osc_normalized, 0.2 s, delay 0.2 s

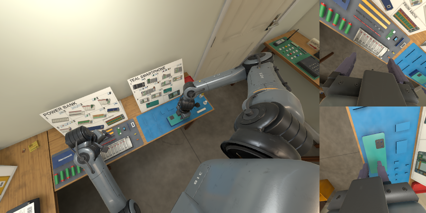R 252 -363 104, 0 0 -100, 90 -43 0, 28. L 496 87 222, 0 0 -100, 0 -100 0, 94. Base. Head -52 66. Camera 197 -47 901, 25 -32 -91, -79 -62 0

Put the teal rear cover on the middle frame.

[-0.064, 0.030, 0.121, 0.000, 0.000, 0.000, -0.31, 0.000, 0.000, 0.000, 0.000, 0.000, 0.000, -1.00, 0.000, 0.000, 0.000, 0.000, 0.000]
